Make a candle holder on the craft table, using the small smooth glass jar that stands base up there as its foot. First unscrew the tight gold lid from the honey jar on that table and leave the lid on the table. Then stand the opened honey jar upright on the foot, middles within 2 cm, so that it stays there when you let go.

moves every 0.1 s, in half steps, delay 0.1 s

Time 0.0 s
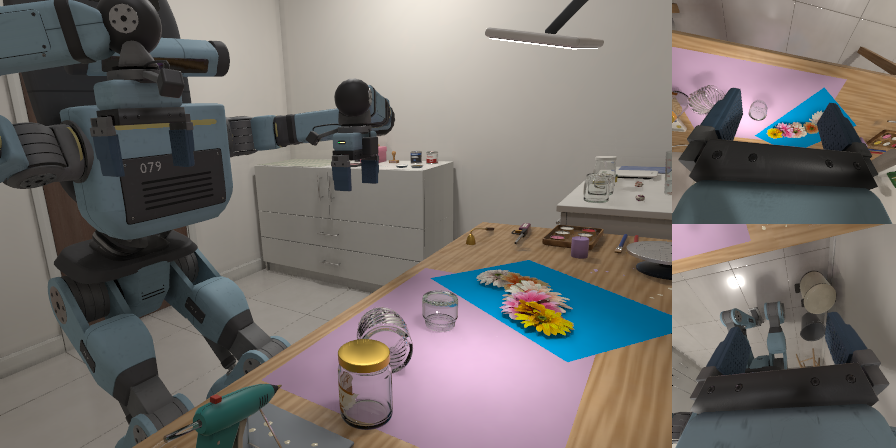C513 R436513404500600500440500420094e339481384 L510536490500600500560500580094e532503587

hold
R505502498500504500500 L501502498499498502500
R511508496500510500500 L502504496497494505500
R526516493500520500500 L504508491496488512500
R541526489500530500500 L510514485495480520500
R557538484500544500500 L513518478492470530500
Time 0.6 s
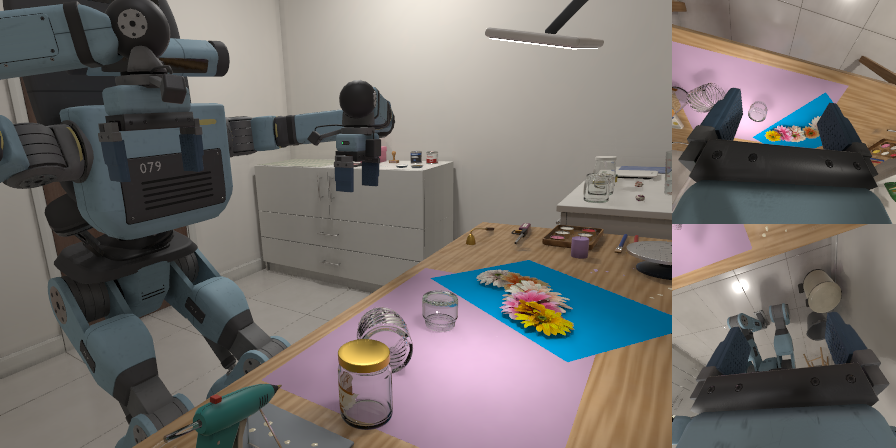C513 R442516402500600500429500430094e344481384 L511538488491600497552507585094e533506587

R573548478500558500500 L516524472490462538500
R589554475500570500500e577500507 L520528465487456545500
R597562472500576500500e586502511 L522530460486450551500
R601564472498580499500 L524530456488448556500
R601566472498580499500 L525530454486448560500
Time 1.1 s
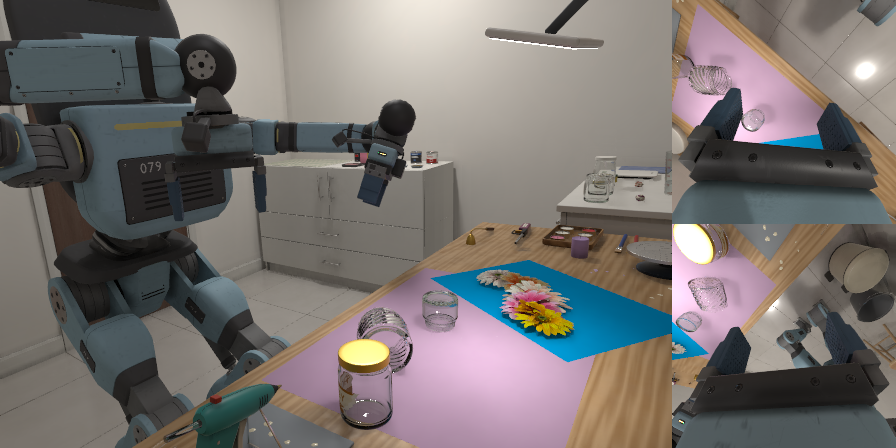C513 R465531395499600500401499489094e366483386 L517545478455586475503530595094e532520589

R599568471498580499500 L526530453486450560500
R599570471498580499500 L528528453488452561500e488566505
R594572473499578497500 L528526453487456563500e485568504
R586570476499574497500 L529526456485458562500e480576499
R573564478498566499500 L528526458484464559500e476576495
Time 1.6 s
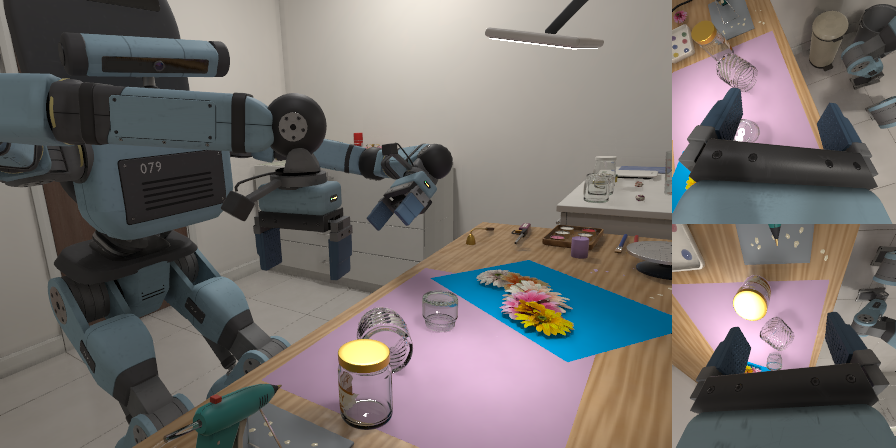C513 R489548389499600501415499553094e387490392 L524552467435551444451527583094e530535590

R563558482498558499500 L528522462484470555500
R547550486499546497500 L523518467485476548500
R534542490499536497500 L521516472487480540500
R523530494498526499500 L516512477488484532500
R515520496500516500500 L513510482491488527500e473550482
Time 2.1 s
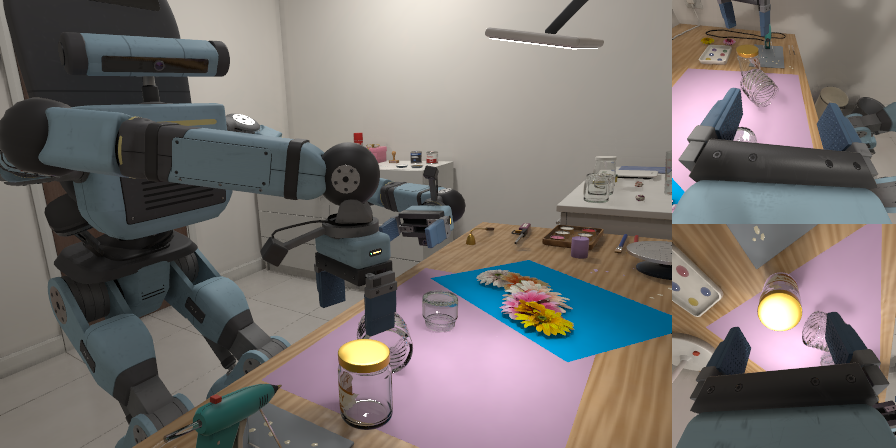C513 R503563385500600500448500585094e405500401 L531557458437512424424507564094e523554586

R508510497500508500500 L508508488493494519500e475542483
R504506497 L505506494495496511500e485524490
L504500497497498505500e493510496
L501500498
hold
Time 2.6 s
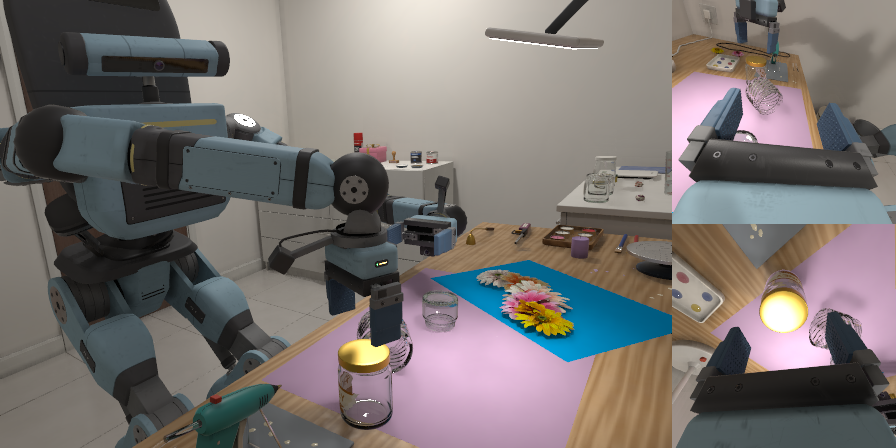C513 R505565384500600500452500588094e408502403 L533559456439500420420500561094e518562583

hold
R500502500
R500516500
R500532500
R502544501
R502548501500500500490
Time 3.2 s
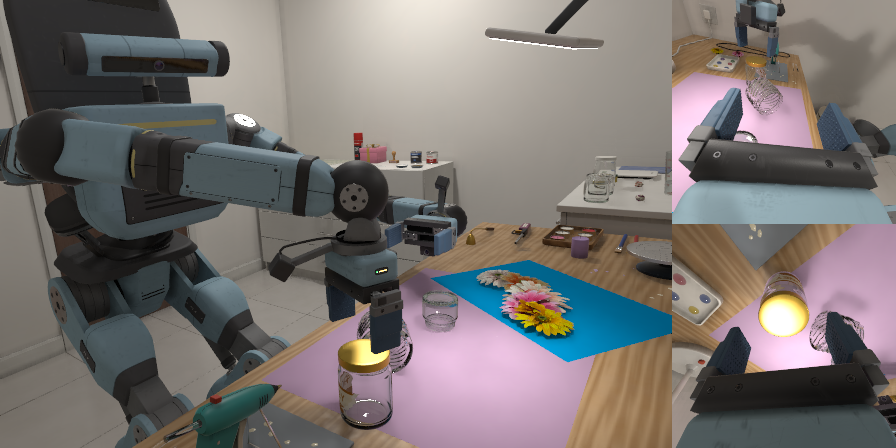C513 R505568384500600500452500588094e408504403 L533558456439500420420500561094e518562583

R500538500
R500522500
R500510500
hold
R500500500
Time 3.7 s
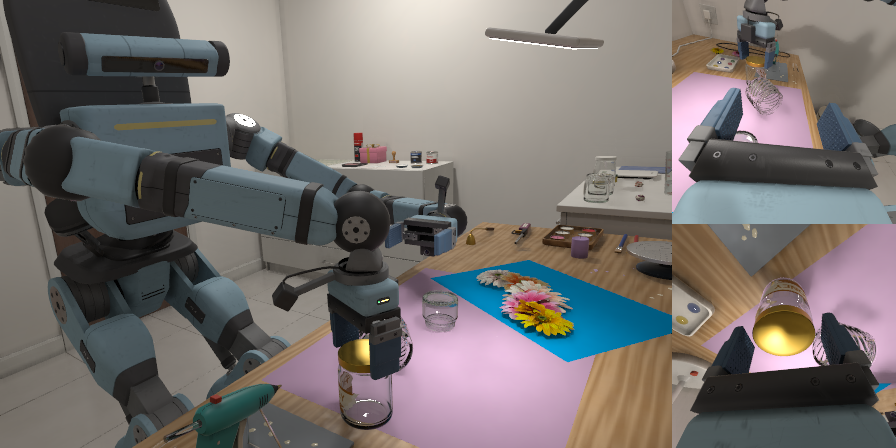C513 R505576384500600500452500588084e409509404 L533558456439500420420500561094e518562583

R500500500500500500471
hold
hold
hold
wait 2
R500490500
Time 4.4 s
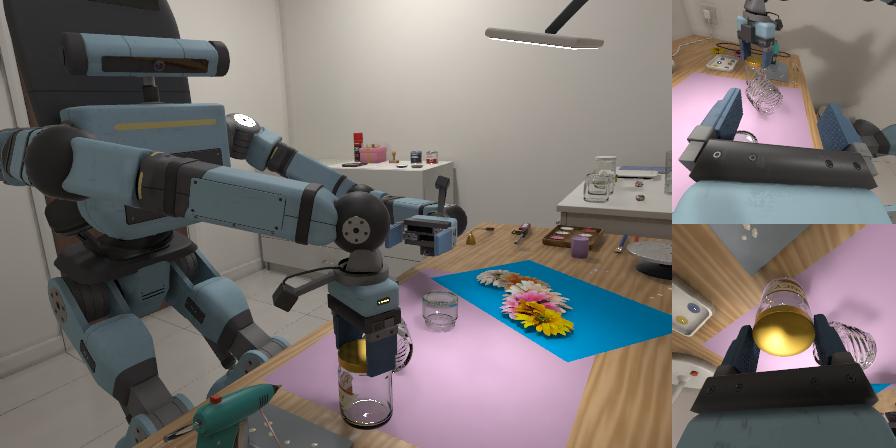C513 R505577384500600500452500588067e409509404 L533558456439500420420500561094e518562583

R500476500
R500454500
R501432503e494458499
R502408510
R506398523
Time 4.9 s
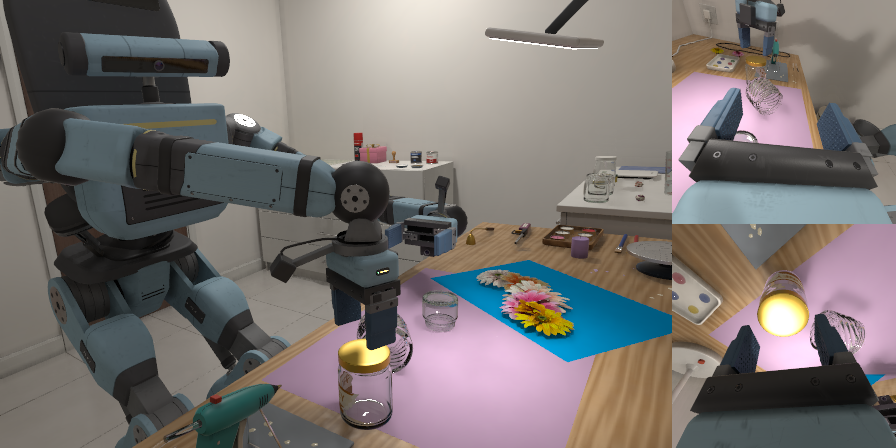C513 R505565385500600500452500588069e408503403 L533559456439500420420500561094e518562583

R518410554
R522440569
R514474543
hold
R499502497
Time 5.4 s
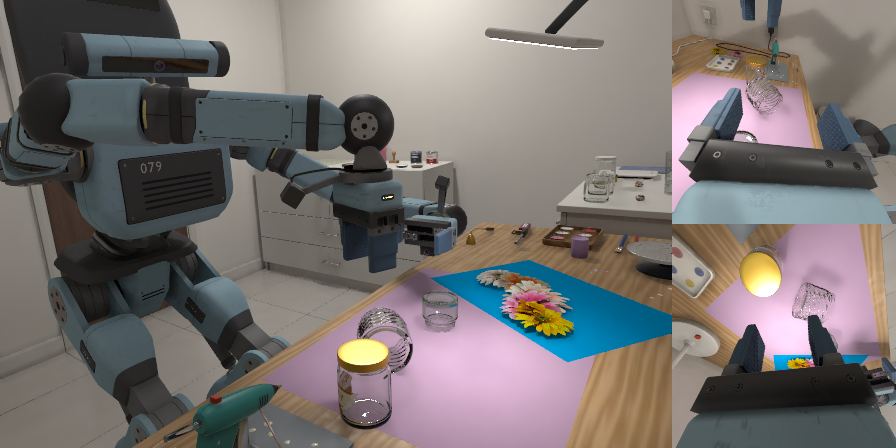C513 R508548396500600500452500588055e409493406 L533558456439500421421500561094e518562583

L500500500
R500500500500500500539
R498504495
R496512489
R492526476
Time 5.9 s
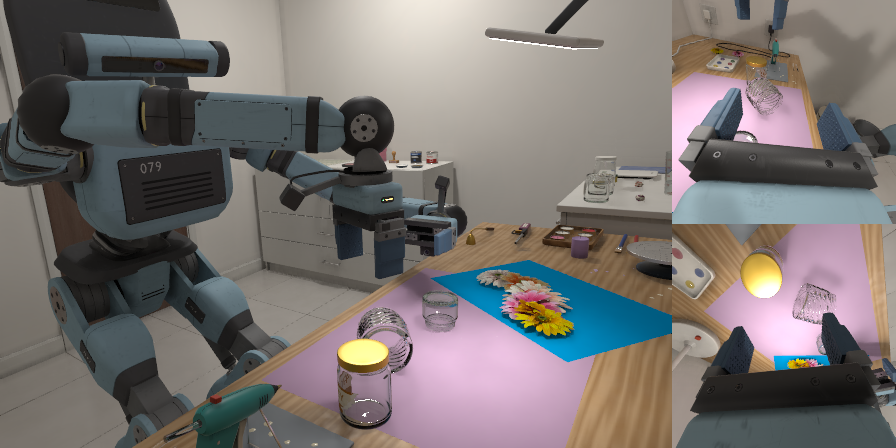C513 R508549395500600500452500588094e409493406 L533558456439500420420500561094e518562583

R487540462
R486556457
R487568462
R491570473
R496568487
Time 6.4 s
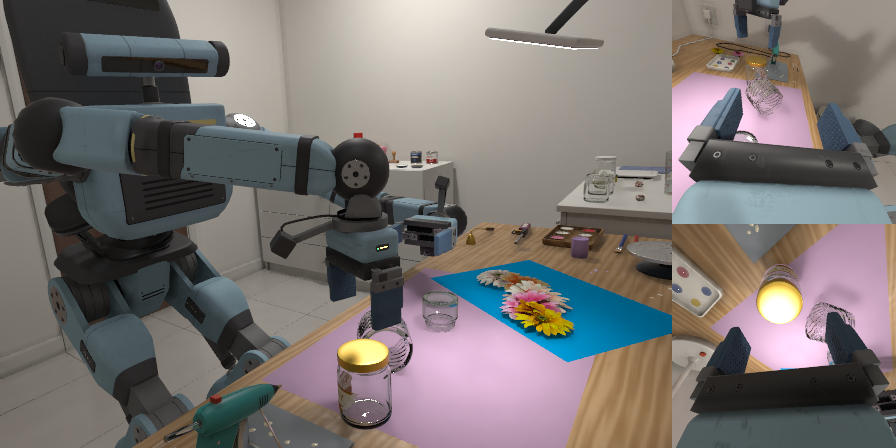C513 R505563386500600500452500588094e408500403 L533558456439500420420500561094e518562583

R497558496
R500546500498500499490
R500534500
R500520500
R500510500
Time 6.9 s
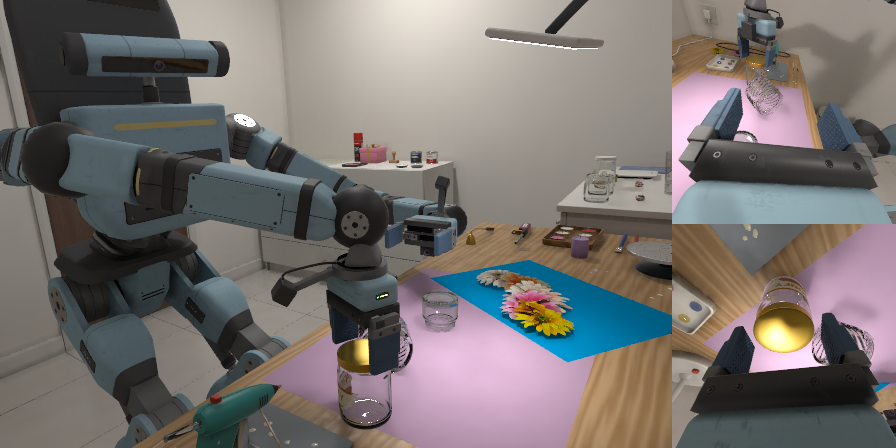C513 R505576385500600500452500588084e408508403 L533558456439500420420500561094e518562583

hold
hold
R500500500500500500471
hold
hold
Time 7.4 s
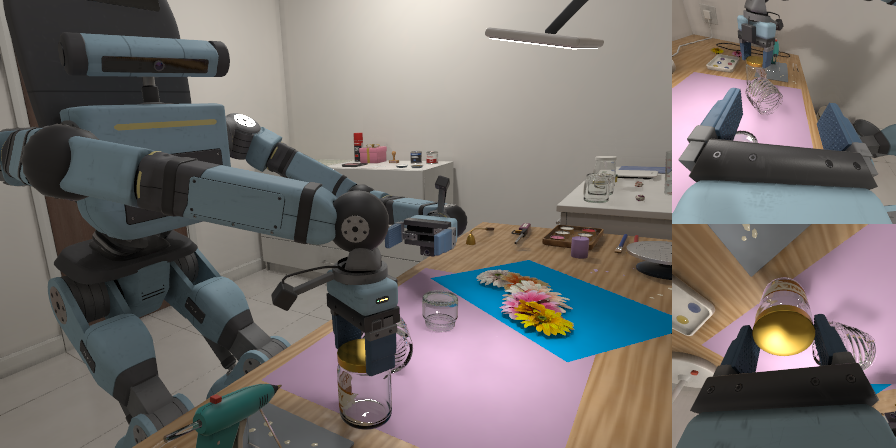C513 R505576385500600500452500588067e409508404 L533558456439500420420500561094e518562583

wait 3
R500490500
R500476500
R500454500
R499432502
R503408508
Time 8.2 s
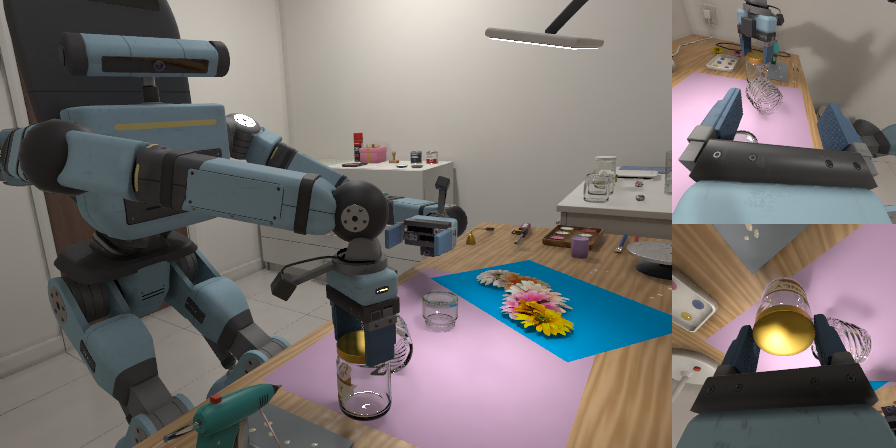C513 R504572385500600500452500588067e408506403 L533559456439500420420500561094e518562583

R507396521
R518406554e506444514
R529430586e517452524
R536462607e528472529
R538486617e537486534
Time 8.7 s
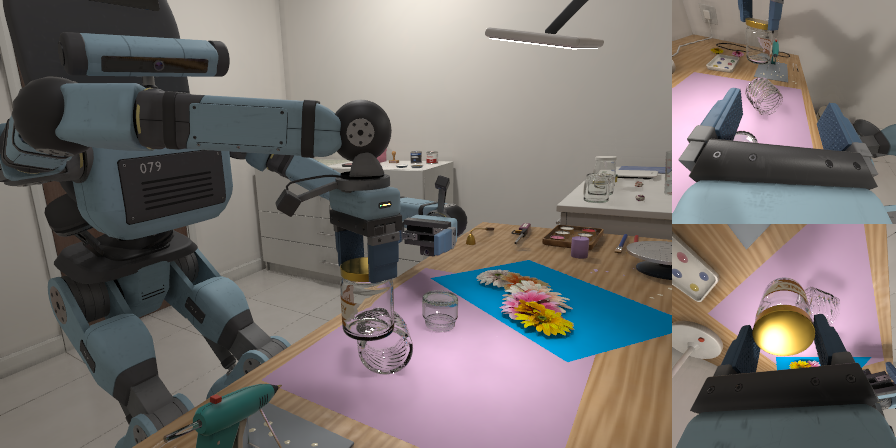C513 R508548396500600499452501588067e409492406 L533558456439500420420500561094e518562583

R539498620e539490539
R540500618e541496543
R537498610e540496545
R531500598e537496543
R525498580
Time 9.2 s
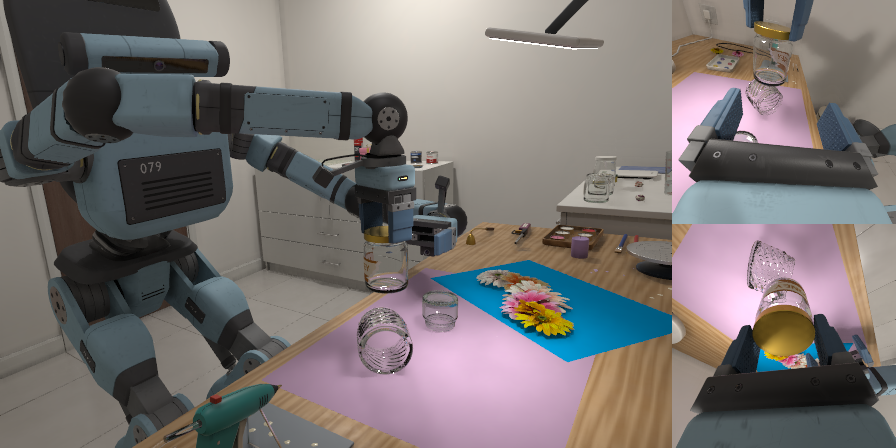C513 R518546428500600499452500588067e419490417 L533558456439500420420500561094e518562583

R519498561
R513498540
R508500524
R504500511
hold
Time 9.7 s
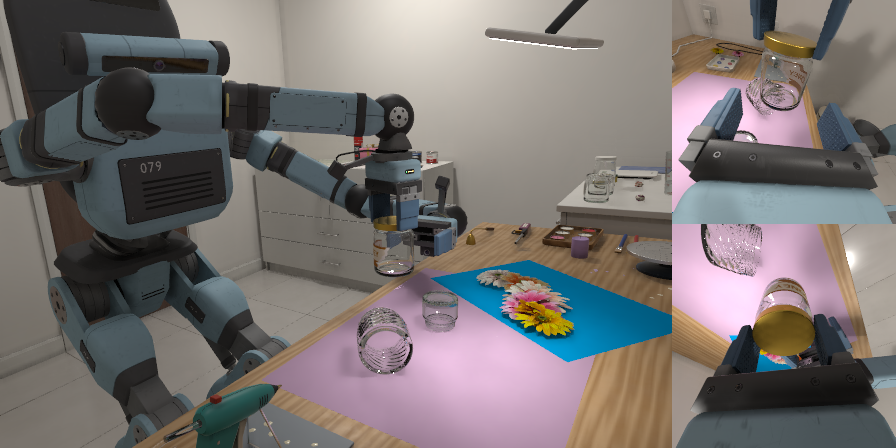C513 R523546443500600500452500588067e425490424 L533559456439500420420500561094e518562583

R500498500
hold
L498500499
L492500489
L484500479
L471502463
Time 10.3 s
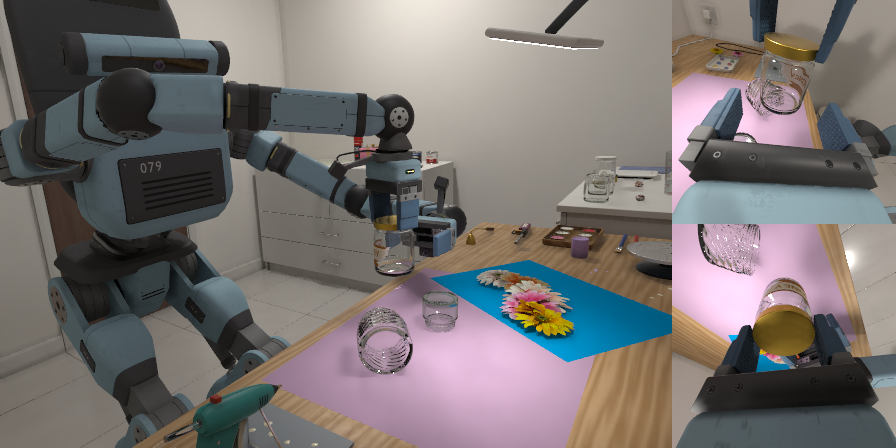C513 R523546443500600500452500588067e426490424 L532559454439500421421500561094e518562582

L463502453
L461502452
L467502459500500500492
L476502472
L484500483
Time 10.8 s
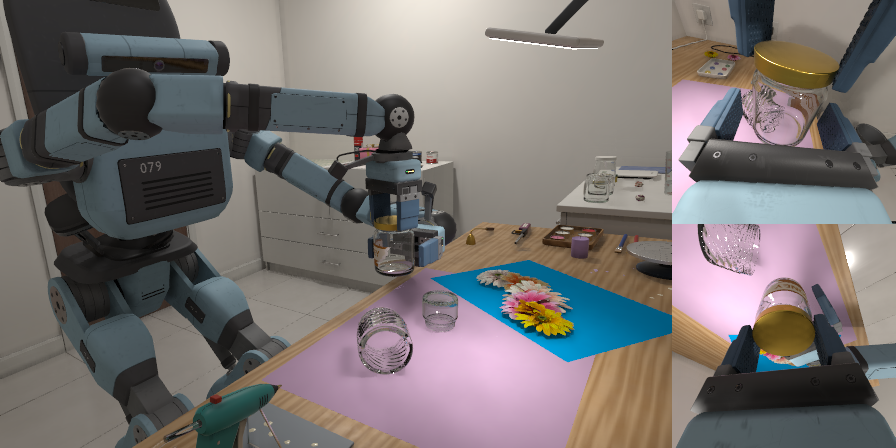C513 R523546443500600500452500588067e426490424 L523559442439500421421500561092e515563573

L493500492
hold
hold
L500500500500498500469
hold
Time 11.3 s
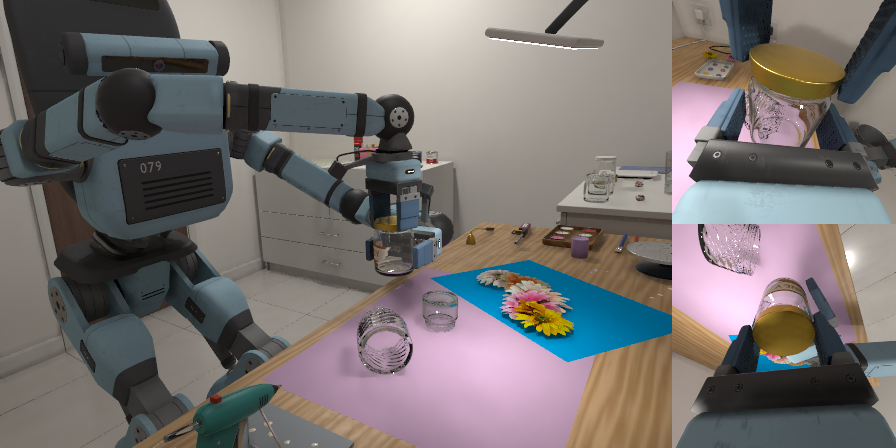C513 R523546443500600500452500588067e426490424 L521559441439500421421500561075e514564571

hold
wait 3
R500498500500494500500
R500498500500484500500
R499498502500468500500
R499498502500452500500
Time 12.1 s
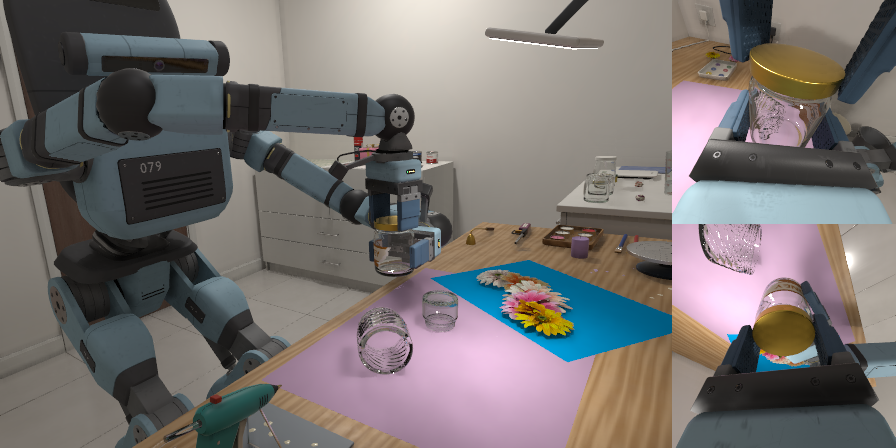C513 R523546443500600500448500585067e426490424 L522559441443500418418500557071e514564573

R499498502500430500500
R500498500500412500500
R500498500500398500500
R498498499500390500500
R498498499500390500500
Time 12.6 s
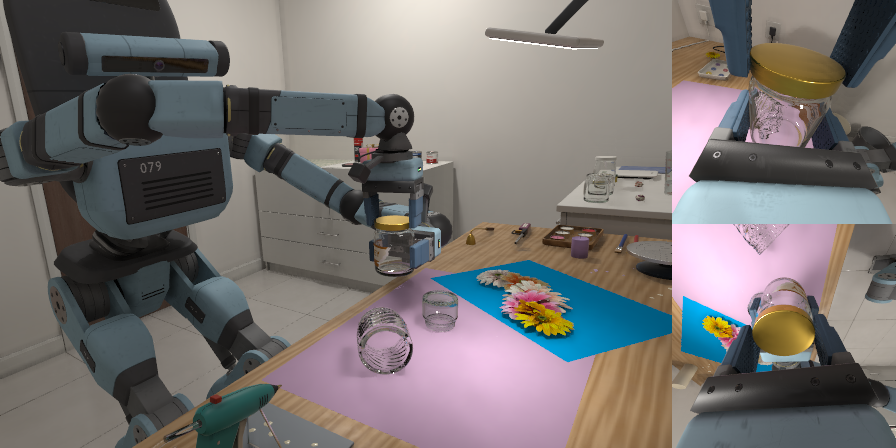C513 R523546443500600500404500527067e425493423 L521559441440500420420500560071e514564572

R500498500500388500500e500502500
R500498500500390500500
R500496500500394500500
R500496500500404500500
R500494500500418500500
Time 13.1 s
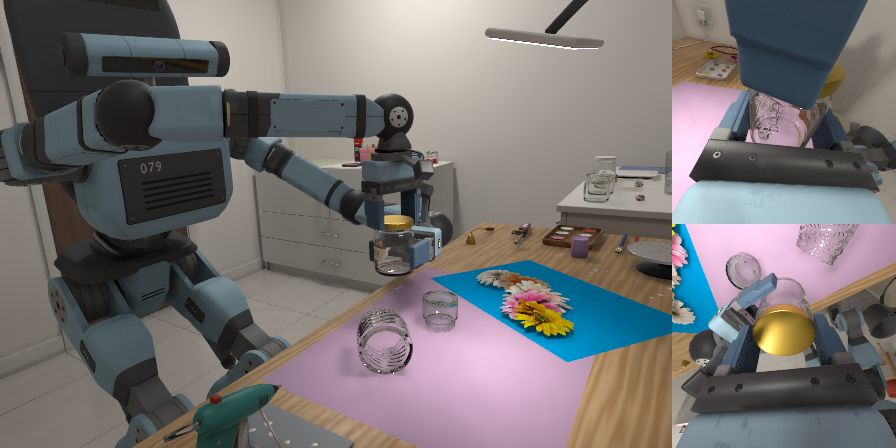C513 R523546443500600500421500439067e425494422 L521559441440500420420500560071e514564572

R500490500498438499500
R500488500498460499500
R500484500500480500500
R500486500
R500492500
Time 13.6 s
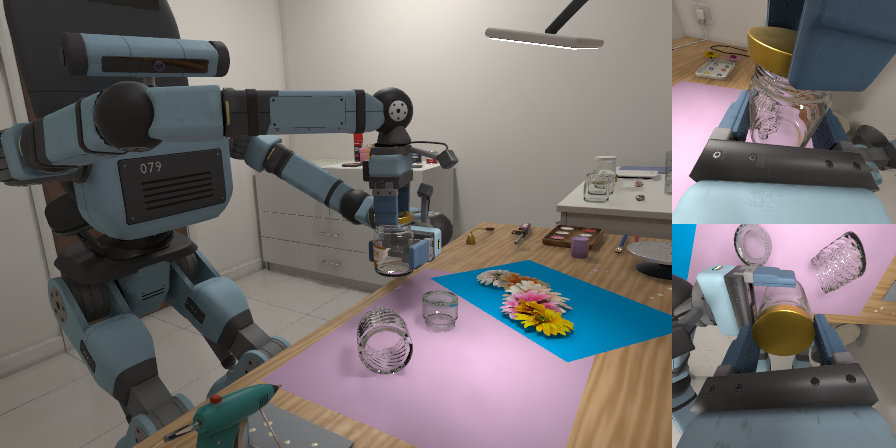C513 R523543443501600500461500408067e425494422 L521559441440500420420500560071e514564572

hold
hold
R490498493
R479496485
R461494471 L500498500
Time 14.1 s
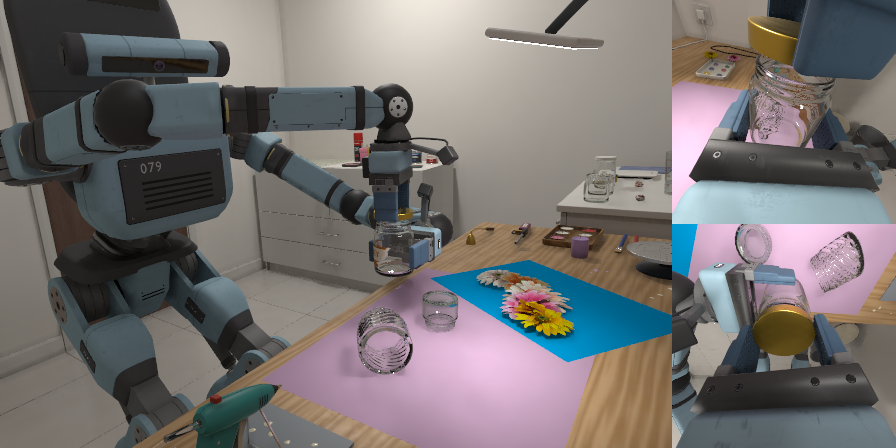C513 R523542443500600500461500408067e424494422 L521559441440500420420500560071e514564571

R444496461
R423500444
R409510432e415490424
R403530429 Le504494500
R408550434
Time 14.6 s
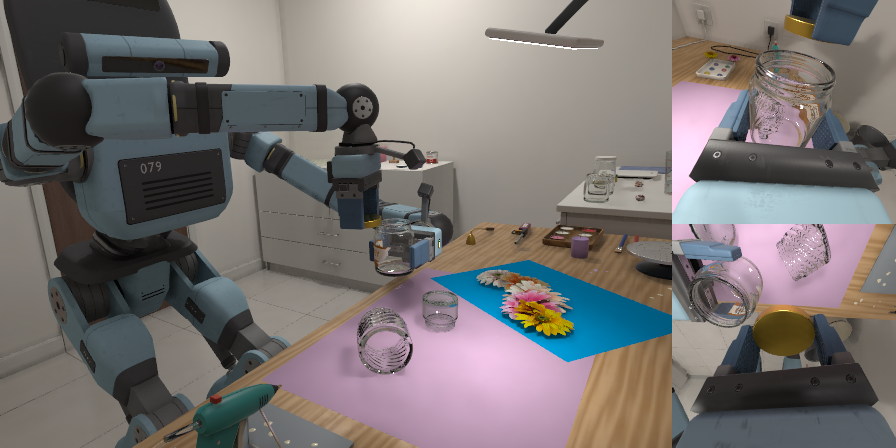C513 R505542430501600500461500408067e408492405 L521559441440500420420500560071e514564572

R418574441 L504500500
R429590449 L508504502
R446604460 L516504504
R461610471 L525504504
R477608484 L536506504
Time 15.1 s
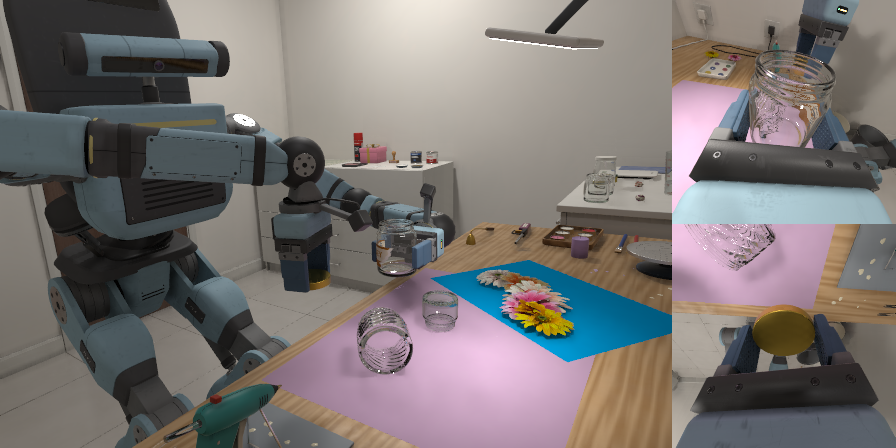C513 R484567414500600500461500408067e387504390 L524560441440500420420500560071e515563571

R488600492e503542499 L542508505
R495586497 L546510507
R498572499 L547512508
R500558500 L544516506
R500546500 L540518504
